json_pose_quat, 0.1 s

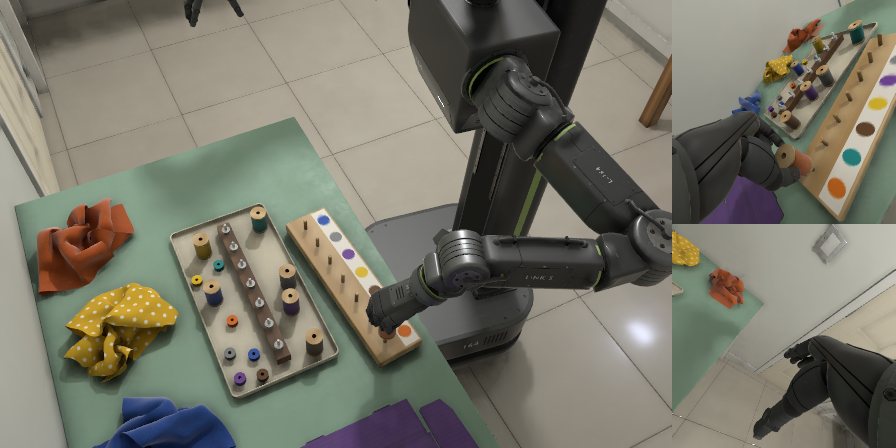R 494 -281 248, 0 0 -100, 100 0 0, 81, tips 13 -10 103, 18 89 104, 3 90 105, -11 90 102, -24 88 86. L 354 419 101, 0 0 -100, -99 17 0, 14, tips 13 -21 104, 12 -58 105, 5 -38 53, -9 -35 47, -18 -35 43. Base. Camera 594 910 1065, -18 -58 -79, -96 29 0
{"right": {"position": [0.494, -0.281, 0.248], "rotation": [0.001, -0.707, -0.707, 0.001], "gripper": 0.081, "thumb": [0.013, -0.010, 0.103], "index": [0.018, 0.089, 0.104], "middle": [0.003, 0.090, 0.105], "ring": [-0.011, 0.090, 0.102], "little": [-0.024, 0.088, 0.086]}, "left": {"position": [0.354, 0.419, 0.101], "rotation": [0.000, -0.645, 0.764, 0.001], "gripper": 0.014, "thumb": [0.013, -0.021, 0.104], "index": [0.012, -0.058, 0.105], "middle": [0.005, -0.038, 0.053], "ring": [-0.009, -0.035, 0.047], "little": [-0.018, -0.035, 0.043]}, "base": [0.000, 0.000, 0.000]}

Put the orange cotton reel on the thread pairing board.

{"right": {"rotation": [0.000, -0.707, -0.707, 0.000]}, "left": {"position": [0.355, 0.419, 0.097], "gripper": 0.000, "thumb": [0.013, -0.037, 0.099], "index": [0.015, -0.042, 0.100], "middle": [0.005, -0.037, 0.052], "ring": [-0.009, -0.036, 0.047]}}
